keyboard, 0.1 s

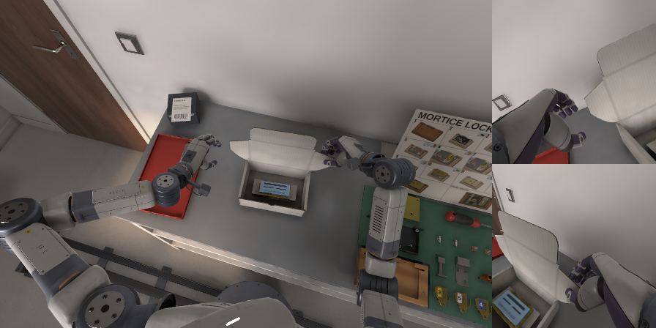R 221 761 387, -49 87 10, -3 -12 99, 18, tips 16 33 122, 21 64 124, 4 68 125, -13 66 122, -28 68 109. L -130 776 416, 38 83 41, -18 50 -85, 43, tips 15 -18 124, 21 -76 125, 4 -76 125, -12 -76 122, -27 -79 109. Base. Camera 946, -3 90 44, 100 4 0

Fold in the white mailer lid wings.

R> a8 f1 w2 x1 thumb -1 1 0 ring 0 -2 0 little 0 -2 0
